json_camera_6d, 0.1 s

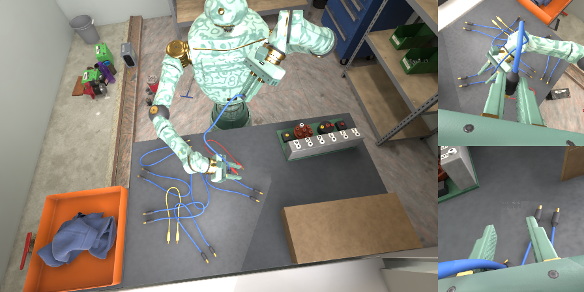R 83 114 950, 88 23 42, -2 89 -45, 40. L 81 -153 666, -47 71 52, -61 -69 39, 14. Base. Camera 1028, -7 -45 -89
{"right": {"position": [0.083, 0.114, 0.950], "rotation": [0.476, -0.384, -0.791, -0.020, 0.895, -0.447], "gripper": 0.040}, "left": {"position": [0.081, -0.153, 0.666], "rotation": [-0.642, 0.132, -0.755, -0.605, -0.692, 0.393], "gripper": 0.014}, "base": [0.000, 0.000, 0.000]}

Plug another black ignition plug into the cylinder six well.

{"right": {"position": [0.079, 0.115, 0.950], "rotation": [0.476, -0.384, -0.791, -0.020, 0.895, -0.446], "gripper": 0.040}, "left": {"position": [0.081, -0.154, 0.665], "rotation": [-0.642, 0.131, -0.756, -0.605, -0.692, 0.394], "gripper": 0.000}, "base": [0.000, 0.000, 0.000]}
